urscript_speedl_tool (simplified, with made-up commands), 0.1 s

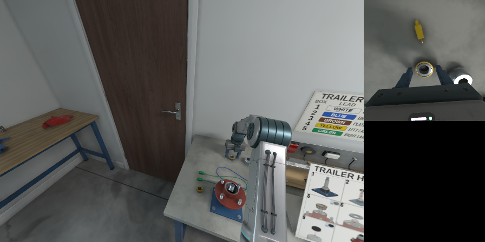R 331 645 606, 0 100 0, 100 0 -6, 62. Base. Camera 668, 0 53 85, 100 0 0

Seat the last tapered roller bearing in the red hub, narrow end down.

speedl(in_tool([0.000, -0.001, 0.004, 0.00, 0.00, 0.00]), a=5)
rq_move(204)
set_base([0.000, 0.000, 0.00])
